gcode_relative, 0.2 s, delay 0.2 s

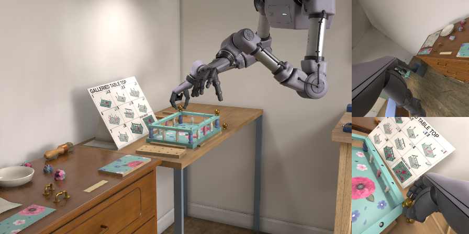R 378 -497 111, -1 -1 -100, 98 -20 0, 28, tips 15 25 124, 22 68 125, 5 68 125, -11 40 66, -27 37 59. L 465 288 315, 12 33 -93, -88 -40 -26, 96, tips 15 12 123, 26 -105 124, 5 -106 125, -16 -106 122, -40 -102 103. Base. Camera 910 1766 604, -21 -95 -23, -98 22 -1

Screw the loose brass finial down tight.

T1 G91 G1 X-0.3 Y-0.5 Z-0.3 A-0.2 B0.2 C17.8 S27.8
